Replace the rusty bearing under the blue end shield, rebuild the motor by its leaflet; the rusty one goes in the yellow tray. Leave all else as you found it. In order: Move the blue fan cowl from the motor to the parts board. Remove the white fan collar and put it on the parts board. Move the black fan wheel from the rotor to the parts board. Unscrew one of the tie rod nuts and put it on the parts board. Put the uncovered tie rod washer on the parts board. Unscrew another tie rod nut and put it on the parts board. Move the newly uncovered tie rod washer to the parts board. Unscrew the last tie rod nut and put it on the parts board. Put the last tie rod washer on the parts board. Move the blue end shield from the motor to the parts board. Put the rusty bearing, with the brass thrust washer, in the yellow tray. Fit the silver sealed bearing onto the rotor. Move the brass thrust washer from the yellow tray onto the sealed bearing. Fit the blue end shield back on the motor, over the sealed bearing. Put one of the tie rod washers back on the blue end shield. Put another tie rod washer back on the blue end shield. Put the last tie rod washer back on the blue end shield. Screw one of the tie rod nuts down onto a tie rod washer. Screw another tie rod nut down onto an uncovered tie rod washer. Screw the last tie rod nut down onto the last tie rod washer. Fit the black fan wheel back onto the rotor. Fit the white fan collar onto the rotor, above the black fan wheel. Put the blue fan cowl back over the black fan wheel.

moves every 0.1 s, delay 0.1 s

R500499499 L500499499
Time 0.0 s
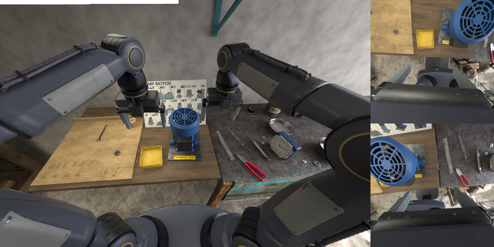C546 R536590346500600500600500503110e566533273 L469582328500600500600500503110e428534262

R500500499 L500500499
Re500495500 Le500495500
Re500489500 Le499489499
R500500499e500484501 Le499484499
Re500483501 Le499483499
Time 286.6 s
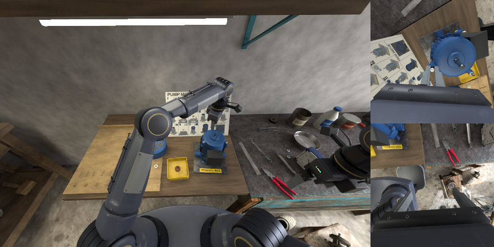C546 R596602286500600500600500504104e600562210 L539626367500600500435500424009e478567317

L498499499500556500500
L498499499500556500500
L499499499500557500500
L499499499501553500500
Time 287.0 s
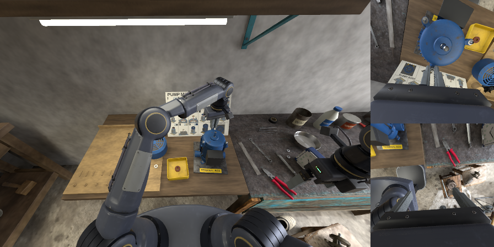C546 R596602286500600500600500504104e600562210 L539626367500600499400500494009e477569319

L499499499501534500500
L499499499500513500500
L499499499500502500500
hold
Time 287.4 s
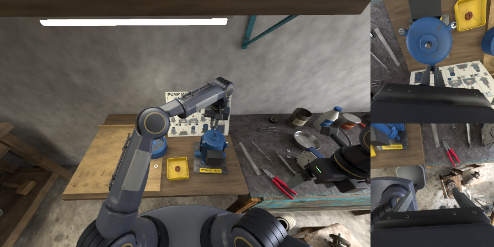C546 R596602286500600500600500504104e600562210 L539626367500600500403500524009e477570320

L499499499500500500510
L499499499500500500507
hold
hold
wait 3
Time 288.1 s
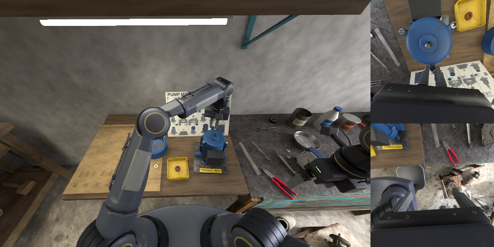C546 R596602286500600500600500504104e600562210 L539626367500600500403500524016e477570320

hold
L499499499500496500500
L499499499500478500500
L499499498500458500500
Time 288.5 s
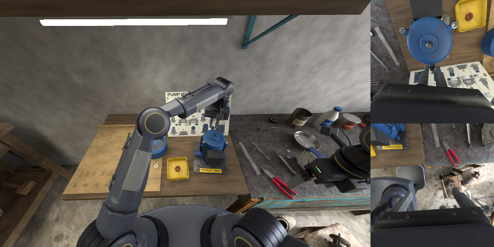C546 R596602286500600500600500504104e600562210 L539626367500600500401500512016e477570319

L499499498500446500500
L498499499500444500500
L498499500501444500500e501496498
L499499499501444500500
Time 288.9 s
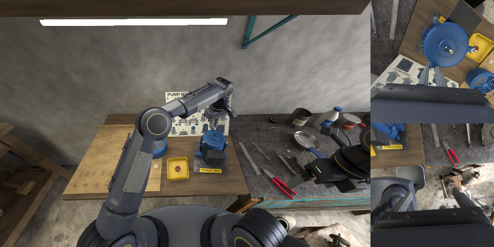C546 R596602286500600500600500504104e600562210 L539626367500600500421500438016e478568318

L499499499500443500500
L499499498500443500500
L499499499500445500500
L499499499500444500500
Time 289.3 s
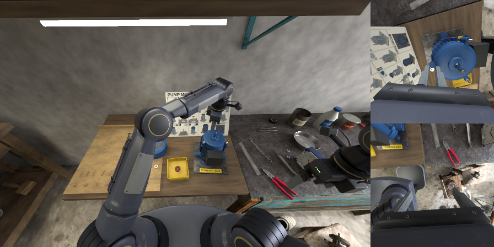C546 R596603286500600500600500504104e600562210 L539626367500600500490500401016e480566316

L499499499500444500500
L499499499500444500500
L499499499500443500500
L499499499500445500500
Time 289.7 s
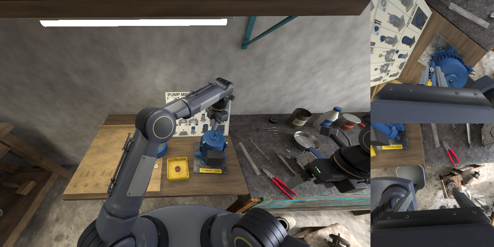C546 R596603286500600500600500504104e600562210 L539626367500600500565500424016e482564314

L499499499500443500500
L499499498500444500500
L499499499500444500500
L499499499500444500500
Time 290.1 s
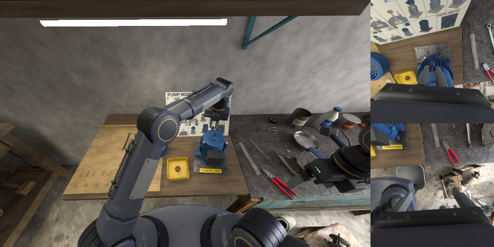C546 R596603286500600500600500504104e600562210 L539626367500600500600500494016e484563311

L499499499500444500500
L499499499500443500500
L499499499501444500500
L499500498501445500500
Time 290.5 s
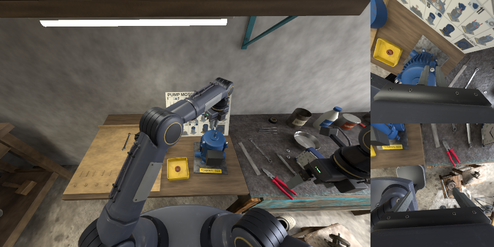C546 R596603286500600500600500504104e600562210 L539626367500600500574500568016e487562309

L498499498500443500500e504499496
L499499499500443500500
L499500500500444500500
L499499499500448500500
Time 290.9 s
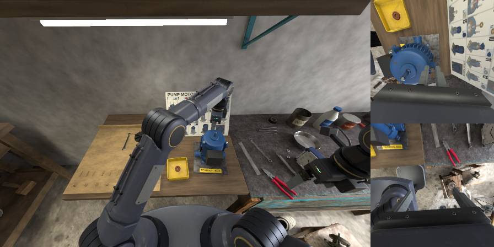C546 R596602286500600500600500504104e600562210 L539626367500600500502500600016e490562307

L499499498500466500500
L499499499500487500500
hold
L498499499501500500484
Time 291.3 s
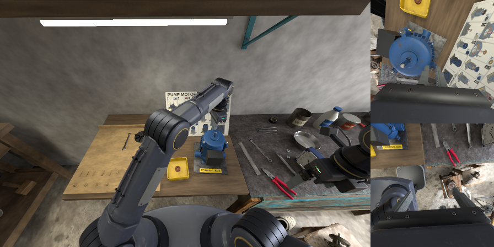C546 R596602286500600500600500504104e600562210 L539626367500600500471500596016e491562306

hold
hold
hold
hold
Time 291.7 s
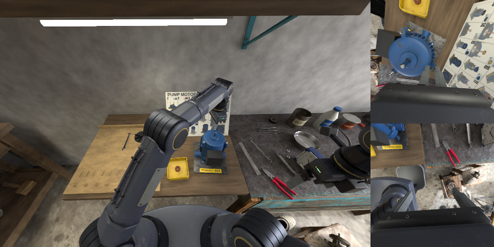C546 R596602286500600500600500504104e600562210 L539626367500600500472500596009e491561305

hold
L500499499500504500500
L500499499500523500500
L499499499500543499500
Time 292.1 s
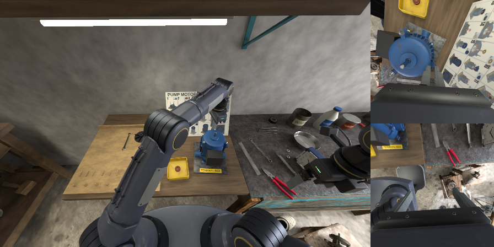C546 R596602286500600500600500504104e600562210 L539626367499600500483500599009e490562306

L499499499499554499500
L499499499499557500500
L499499498500555500500
L499499498500556499500
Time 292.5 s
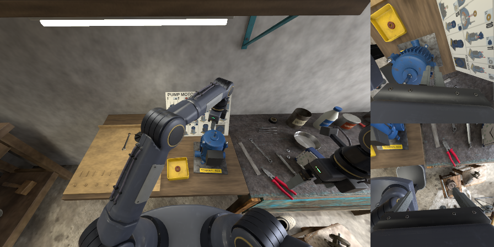C546 R596602286500600500600500504104e600562210 L539626367500600500559500581009e487562308

L499499498500556500500
L499499498499557500500
L499499498499556500500
L499499498500556500500
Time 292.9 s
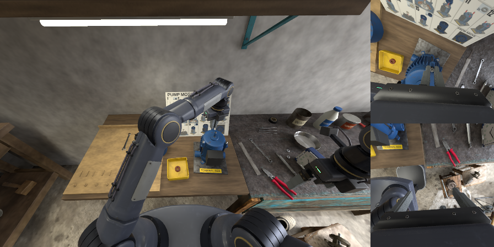C546 R596602286500600500600500504104e600562210 L539626367500600500599500514009e485563310

L499499498500556500500
L499499498500555500500
L498499498499555500500
L498499498499556500500
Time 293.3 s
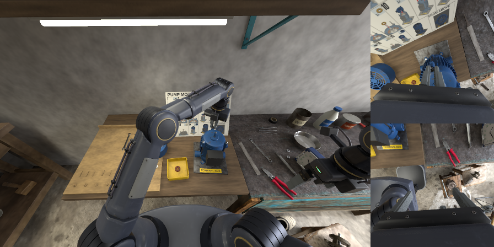C546 R596603286500600500600500504104e600562210 L539626367500600500579500439009e482564313

L498499498500557500500
L498499498500556500500
L498499498500557500500
L498499498500555500500e494506508
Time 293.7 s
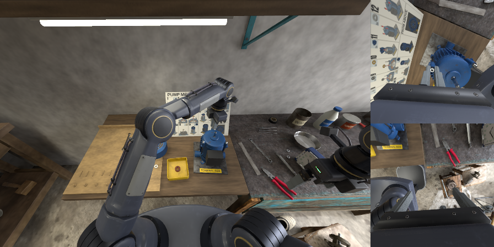C546 R596602286500600500600500504104e600562210 L540626367500600500520500402009e481565314

L498499499500555500500
L498499499500557500500
L498499499500556500500
L498499499500556500500
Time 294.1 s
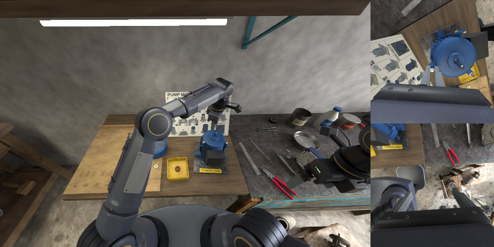C546 R596603286500600500600500504104e600562210 L540626367500600500435500424009e478567318

L498499499500555500500
L498499499500555500500
L498499500500555499500
L498499500500552499500
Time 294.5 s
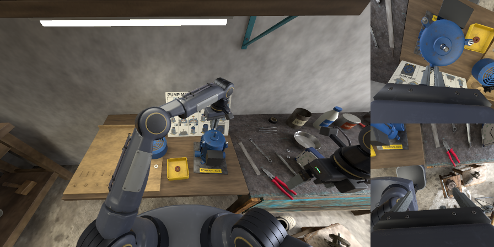C546 R596603286500600500600500504104e600562210 L539626367500600499400500494009e477569319

L498499500501534500500
L499499500501514500500
hold
hold
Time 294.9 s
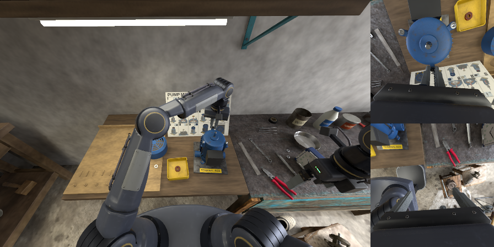C546 R596603286500600500600500504104e600562210 L539627367500600500403500524009e477570320

L499499500500499500510
L499499500500499500507
hold
hold
L499500498501496500500
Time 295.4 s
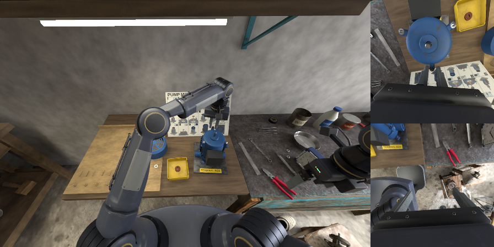C546 R596603286500600500600500504104e600562210 L539626367500600499403500524019e477570320

L499499498501478500500
L499499498500457500500
L500499499500446500500
L499499499500444500500e502498497
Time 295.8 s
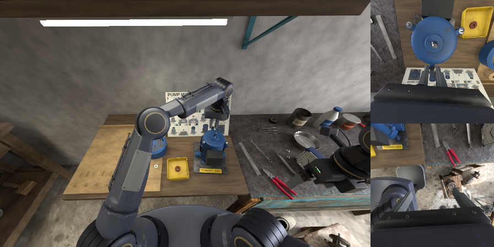C546 R596603286500600500600500504104e600562210 L539627367500600500401500484016e478569319

L499499499500443500500
L499499499500444500500
L499499499501444500500
L499499498500444500500
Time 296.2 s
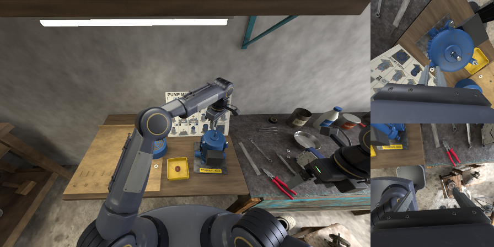C546 R596602286500600500600500504104e600562210 L539626367500600500444500417016e479567317

L499499498500444500500
L499499499500443500500
L499499499500443500500
L498499499500443500500
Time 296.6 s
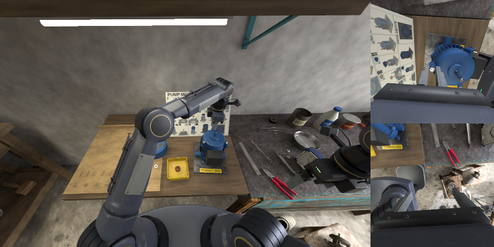C546 R596602286500600500600500504104e600562210 L539626367500600500520500402016e481565315

L499499499500444500500
L499499499500445500500
L499499499500445500500
L499499499500444500500
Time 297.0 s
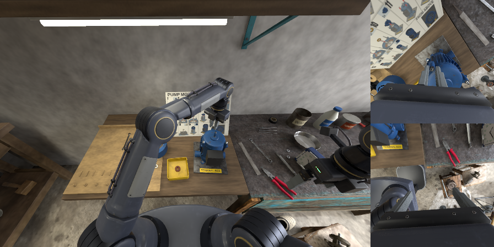C546 R596602286500600500600500504104e600562210 L539626367500600500585500447016e483563312

L499499499500444500500
L499499499500443500500
L499499499500444500500
L499500499500443500500e504499497
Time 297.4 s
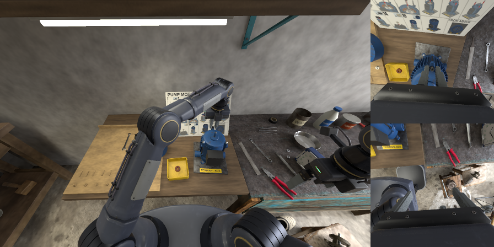C546 R596602286500600500600500504104e600562210 L539626367500600500599500514016e485563310

L499499498500444500500
L498499499500444500500
L499499499500443500500
L499499499500443500500
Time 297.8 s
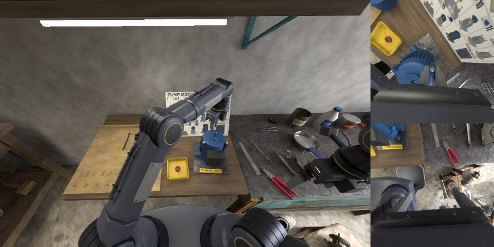C546 R596603286500600500600500504104e600562210 L539627367500600500549500587016e488562308

L499499498500445500500
L499499499501448500500
L499499499501467500500
L499499499500487500500
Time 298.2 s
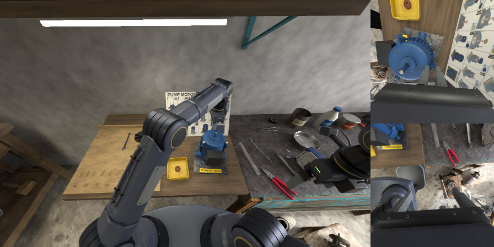C546 R596603286500600500600500504104e600562210 L539626367500600500477500597016e491561306

hold
L499500499500500500484
hold
hold
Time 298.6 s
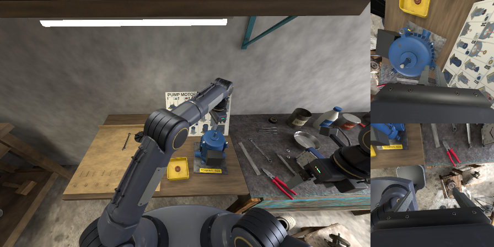C546 R596603286500600500600500504104e600562210 L539627367500600500472500596016e491562306

hold
hold
hold
L499499499500504500500
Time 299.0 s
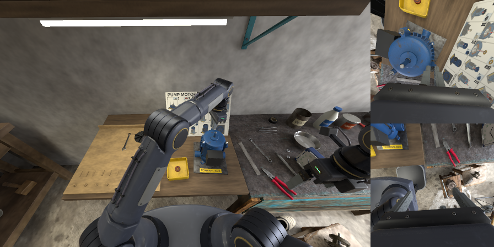C546 R596603286500600500600500504104e600562210 L539627367500600500472500596009e491562306

L499499499500522500500
L499499499500542500500
L499499499500554499500
L499499499500555499500
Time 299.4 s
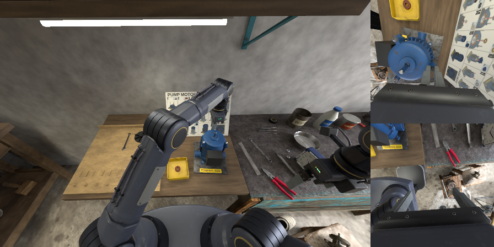C546 R596603286500600500600500504104e600562210 L539627367499600500512500599009e489562307

L499499499500556500500
L499499499500556500500
L499499499500557500500
L499499498500556500500
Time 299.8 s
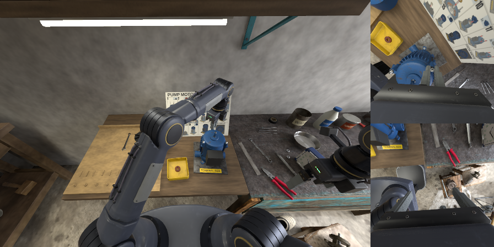C546 R596603286500600500600500504104e600562210 L539627367500600500580500560009e486562309

L499499498500557500500
L499499498499555500500
L499499498499555500500
L499499498499556500500
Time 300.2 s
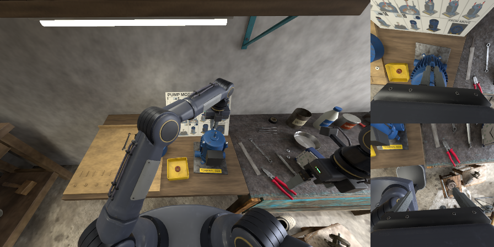C546 R596603286500600500600500504104e600562210 L539627367500600500599500484009e484563312

L498499498500555499500
L498499498500557499500
L498499499500557500500
L498499499500556500500e495507508
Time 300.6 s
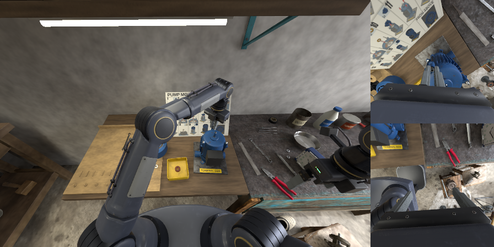C546 R596603286500600500600500504104e600562210 L539627367500600500556500417009e481564314

L498499499500555500500
L498499499500556500500
L498499499500557500500
L498499499500557500500
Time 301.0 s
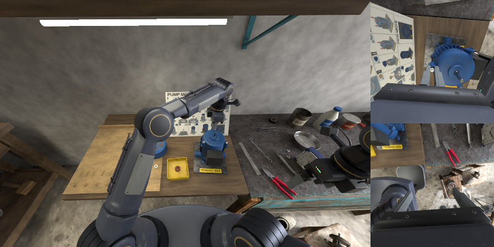C546 R596602286500600500600500504104e600562210 L539627367500600500480500402009e479566316

L498499499500555500500
L498499499500556500500
L498499499500557500500
L498499499501556500500
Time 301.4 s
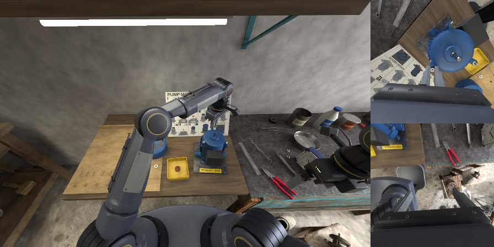C546 R596602286500600500600500504104e600562210 L539627367500600500416500446009e478568318

L498499499501557500500
L499499499500552500500
L499499499500533500500
L499499499500514500500
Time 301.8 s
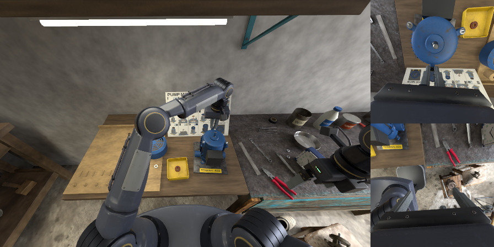C546 R596602286500600500600500504104e600562210 L539627367500600500402500519009e477570320

hold
hold
L499499499500499500510
L499499499500499500507
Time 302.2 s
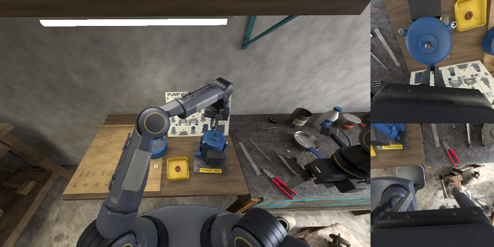C546 R596602286500600500600500504104e600562210 L539627367500600500403500524009e477570320

hold
hold
hold
hold
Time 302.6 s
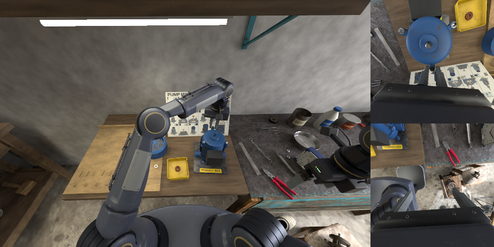C546 R596602286500600500600500504104e600562210 L539627367500600500403500523016e477570320

L499499498500497500500
L499499499500478500500e499501500
L499499499500458500500
L498499499500447500500
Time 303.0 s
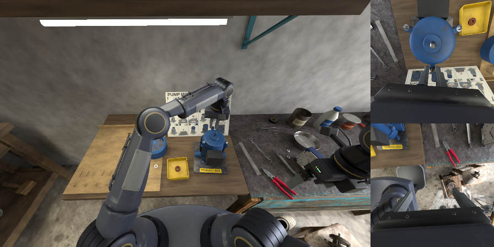C546 R596602286500600500600500504104e600562210 L539627367500600500400500494016e477570320

L499499499500444500500
L499499499501443500500
L499499499501443500500
L499499498500443500500
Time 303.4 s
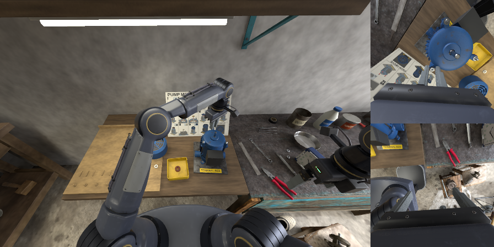C546 R596602286500600500600500504104e600562210 L539627367500600500435500424016e478567317

L499499498500444500500
L499499499500444500500
L499499499500444500500
L499499499500444500500
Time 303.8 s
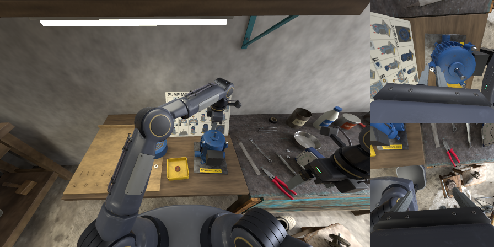C546 R596602286500600500600500504104e600562210 L539627367500600500510500401016e480565315

L499499499500444500500
L499499499500443500500
L499499499500444500500
L499499499500444500500e503498497
